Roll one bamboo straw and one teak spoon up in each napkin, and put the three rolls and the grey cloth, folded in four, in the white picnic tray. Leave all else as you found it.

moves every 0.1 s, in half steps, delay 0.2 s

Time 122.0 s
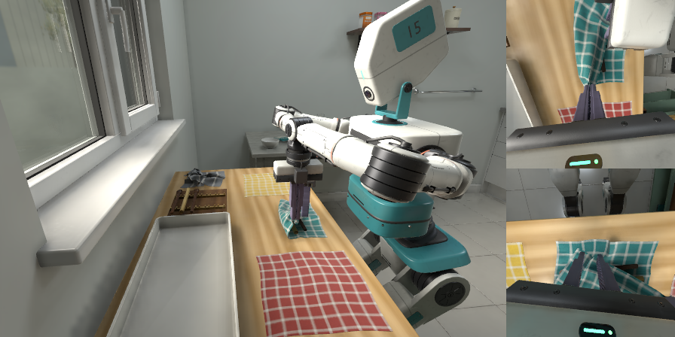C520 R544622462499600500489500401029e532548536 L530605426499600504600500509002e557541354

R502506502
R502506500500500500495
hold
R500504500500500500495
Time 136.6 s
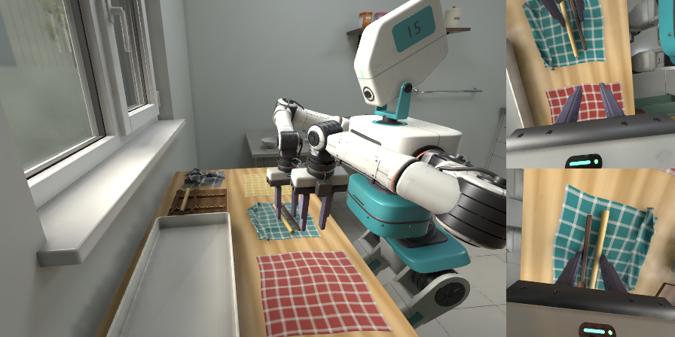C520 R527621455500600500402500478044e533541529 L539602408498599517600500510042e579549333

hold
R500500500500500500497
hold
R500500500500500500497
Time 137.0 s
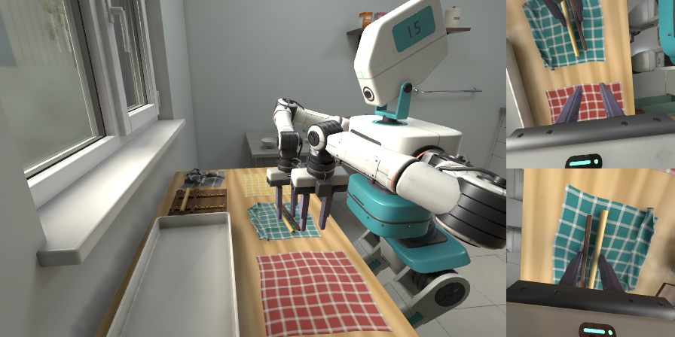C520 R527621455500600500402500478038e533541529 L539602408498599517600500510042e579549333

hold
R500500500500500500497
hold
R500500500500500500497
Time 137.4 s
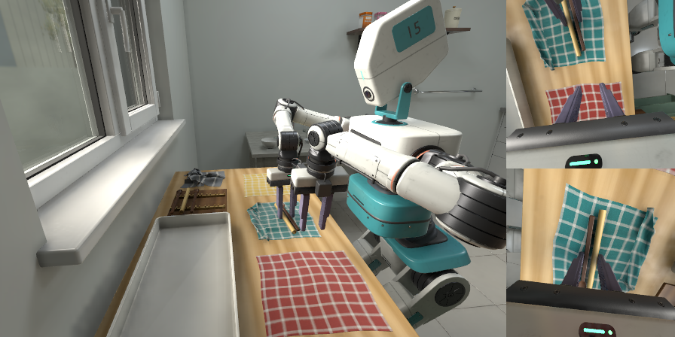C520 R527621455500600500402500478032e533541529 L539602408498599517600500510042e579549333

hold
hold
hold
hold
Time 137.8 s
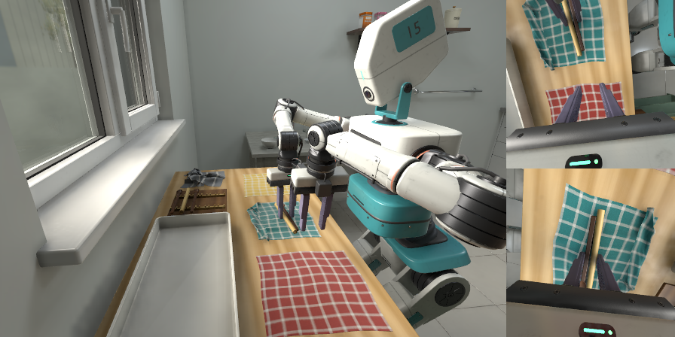C520 R527621455500600500402500478028e533541529 L539602408498599517600500510042e579549333

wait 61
R500496500
R500492500
R500492500
R498494500
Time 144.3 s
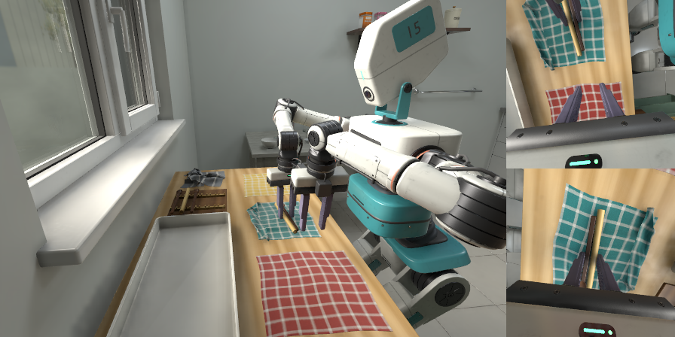C520 R527621455500600500402500478028e533541529 L539602408498599517600500510042e579549333

R490496495500506500500
R483498490500510500500
R479502488500512500500
R481502490500512500500
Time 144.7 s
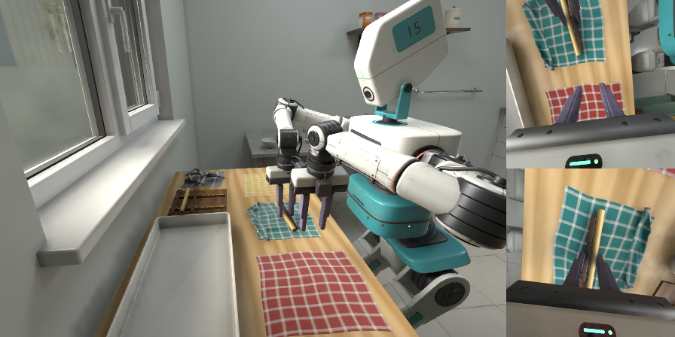C520 R526619455500600500402500480028e533540529 L539602408498599517600500510042e579549333

R488502495500508500500
R496504498
R500508500
R500508500
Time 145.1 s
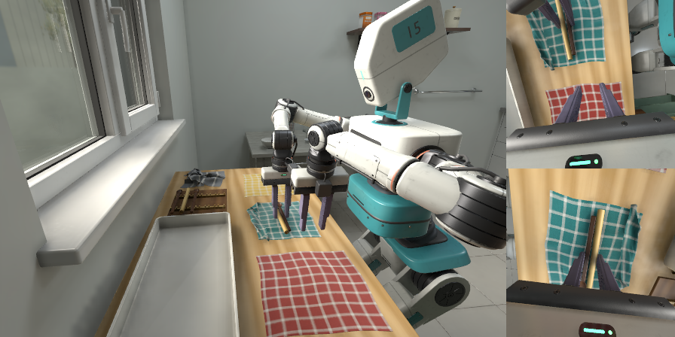C520 R522620453500600500401500488028e532541527 L539602408498599517600500510042e579549333

R500506500
hold
hold
R500500500500500500510
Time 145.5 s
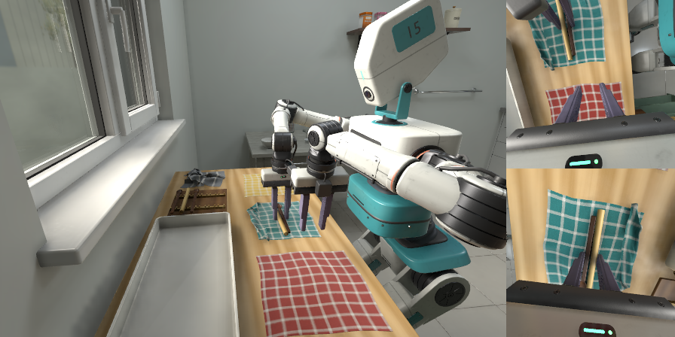C520 R522621453500600500401500488028e532542526 L539602408498599517600500510042e579549333

hold
hold
hold
hold
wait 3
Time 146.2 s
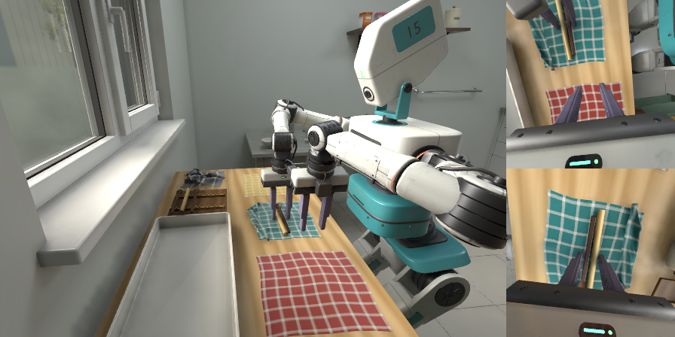C520 R522621453500600500401500488038e532542526 L539602408498599517600500510042e579549333

R500488500 L503502506
R500474500 L507506515
R500466500 L510508519498500500500
R500466500 L512508521496502500496e485488511
R502476504 L512510525e483486514
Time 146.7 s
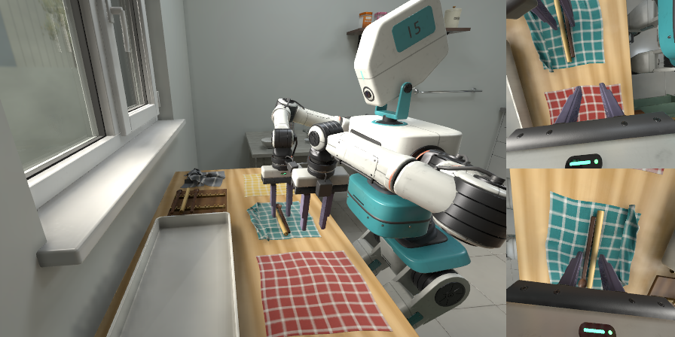C520 R522617453500600500401500488038e532540527 L540603410498599517600500510042e578548334

R505486511498500500497 L512510527496500500493
R516492526496502500500 L514510527
R526496545494502499500e513492555 L514512527498500500500
R535498559494502497500e519494574 L512512527496500500500
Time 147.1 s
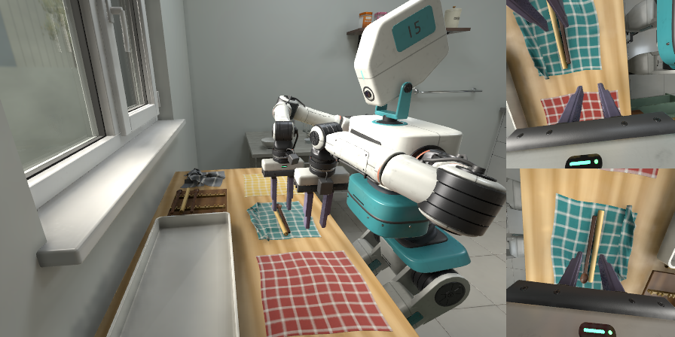C520 R523613455500600499401500488037e533538528 L542605415499599514600500509035e574546337

R538498568492502497497 L510512527496500500497
R538498566492502499500 L506514527
R535498559494502499500 L504516524498500500500
R526502545 L500520522496500500500
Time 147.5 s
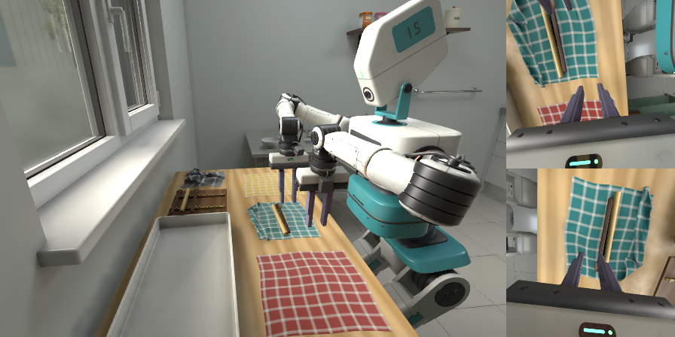C520 R531612468500600493401499490032e538537544 L545608421499599511600500509032e568545341

R519506530 L498522522496500500500
R514514519 L498526520
R511520515 L498528520498500500500
R507522511500500498500 L498524518
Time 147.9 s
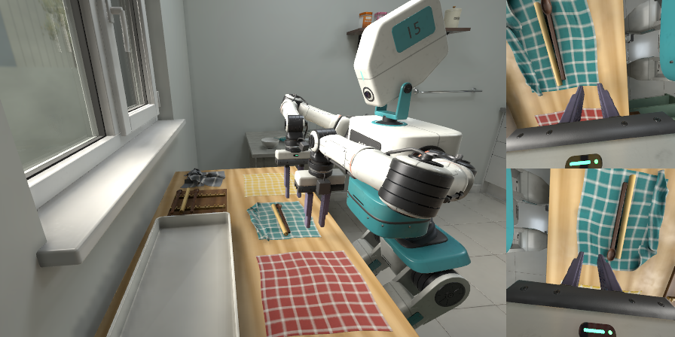C520 R537613477500600491400499491032e543539557 L545613426499600509600500509032e563545347

R505520507 L499518514498500500500
R504512502 L499510506
R500504502
L500500500
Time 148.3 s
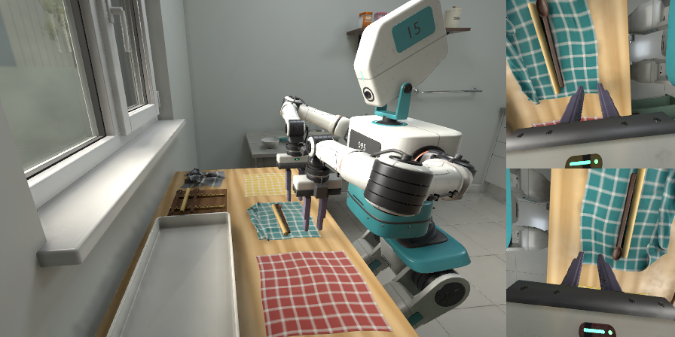C520 R538617479501600491400500490032e543541559 L545617430499600507600500509032e558546351

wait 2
R500504500 L500504500
R500508498 L500508502
R500512498 L500512502502500500500
R502512500 L500514502
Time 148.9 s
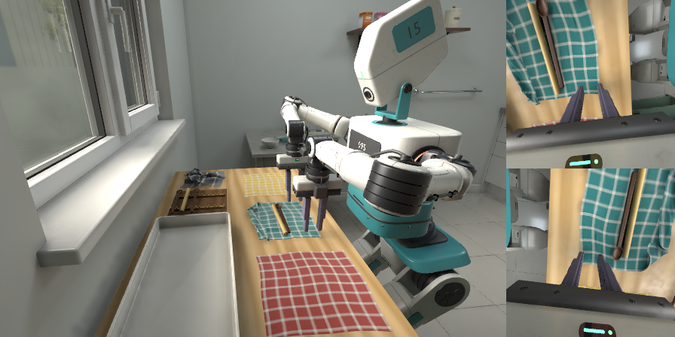C520 R538618479501600491400500490032e543541559 L544618430499600507600500509032e558546351

R502512500 L500512500
R500510500 L500508500
L500504500
L500502500502500500500
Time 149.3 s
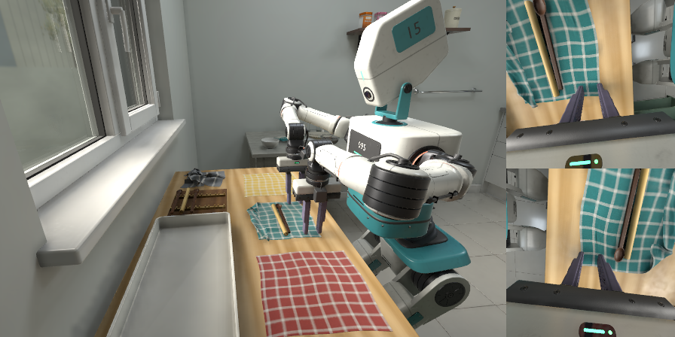C520 R538620479501600491400500491032e542543559 L544621430499600508600500509032e558548351

hold
hold
hold
R500502498 L500502502
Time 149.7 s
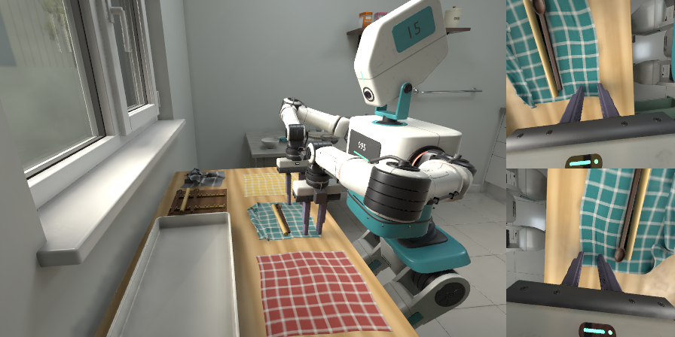C520 R538621479501600491400500490032e542543559 L544621430499600509600500509032e558549350

R500504498 L500504502
L500504500
R500502500 L500504500
R500504500
R500504500500500500495 L500506500500500500496
hold
